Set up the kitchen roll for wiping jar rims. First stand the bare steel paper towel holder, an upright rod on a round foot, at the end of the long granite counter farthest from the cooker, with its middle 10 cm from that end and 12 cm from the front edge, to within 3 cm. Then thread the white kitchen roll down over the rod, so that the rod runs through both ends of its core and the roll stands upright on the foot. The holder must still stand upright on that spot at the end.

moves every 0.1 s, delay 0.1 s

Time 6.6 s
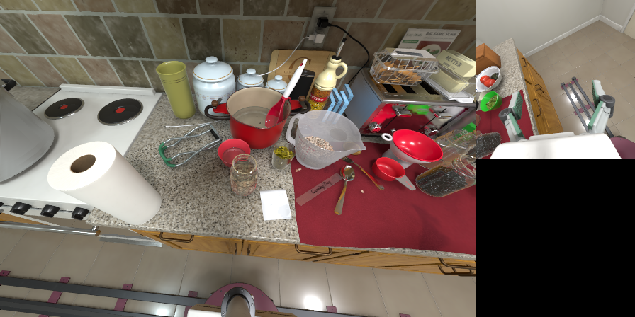C555 R645561213575562476462511408126e490489170 E594554

hold
E492498
E470493
E439486
E405479
E375472
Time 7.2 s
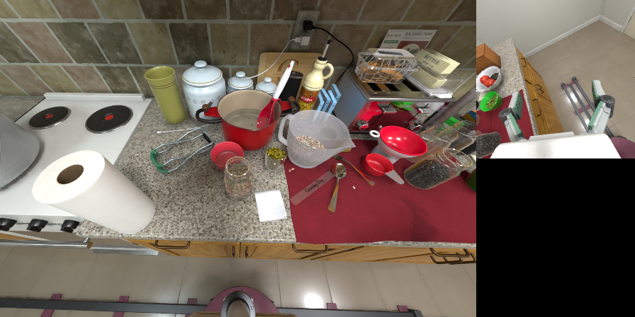C553 R646562232577562487475511404126e499490168 E586552

E355467
E345465
E347465
E360468
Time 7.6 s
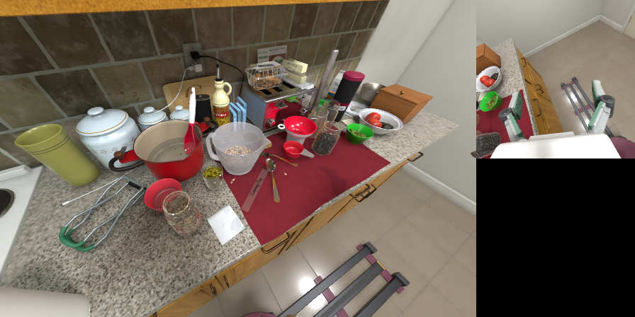C545 R620564311571562532533511406126e534493176 E553545

E385474
E418481
hold
hold
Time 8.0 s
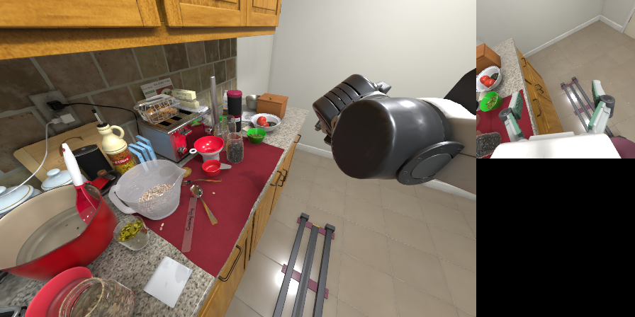C539 R570567356549562561572511431126e554495196 E526539

hold
hold
hold
hold
hold
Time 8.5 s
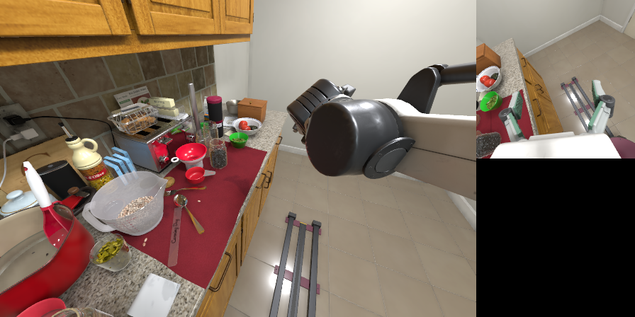C538 R564567359546562563575511435126e555495198 E523538

B501500502
B507500508
B516500518
B527500529
B537499540
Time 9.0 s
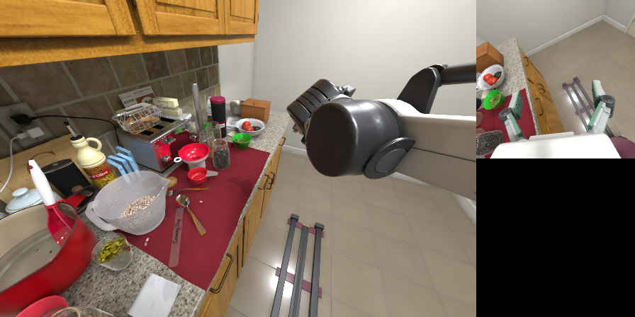C538 R564567359546562563575511435126e555495198 E523538

B546497550
B553495559
B560493566
B565490571
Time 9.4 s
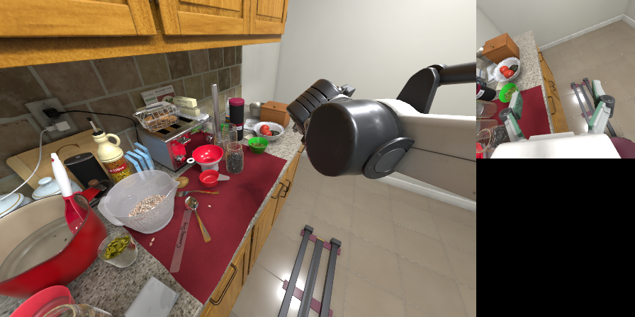C538 R564567359546562563575511434126e556495199 E523538

B568485574
B569481576
B568478577
B566474575
